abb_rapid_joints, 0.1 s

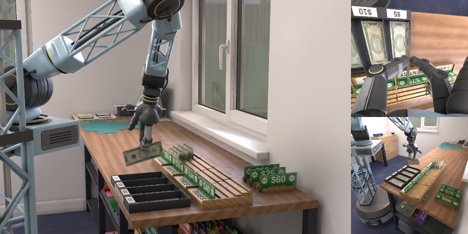R joints 70 56 70 130 -62 40 -12, 550 -54 153, 8 26 -96, 60 76 26, 0, tips 0 -12 175, 30 125 157, 0 11 177, -30 125 157. Torso joints 518. Base. Camera -820 -1223 539, 79 59 -15, 60 -80 0
MoveAbsJ [70.1,55.7,69.7,130.0,-61.9,40.3,-11.6], vmax, fine, tool0;
g_MoveTo 0.0;
Set_thumb [0.0,-11.7,175.0];
Set_index [30.3,124.5,157.2];
Set_middle [0.0,10.5,177.5];
Set_ring [-30.3,124.9,156.7];
Set_torso [517.5];
Set_base [0.0,0.0,0.0];

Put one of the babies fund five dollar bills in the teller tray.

MoveAbsJ [67.8,59.1,65.3,130.1,-66.6,37.7,-11.4], vmax, fine, tool0;
Set_thumb [0.0,-10.6,174.6];
Set_index [30.3,124.3,157.9];
Set_middle [0.0,8.1,176.6];
Set_base [-0.1,0.0,0.0];
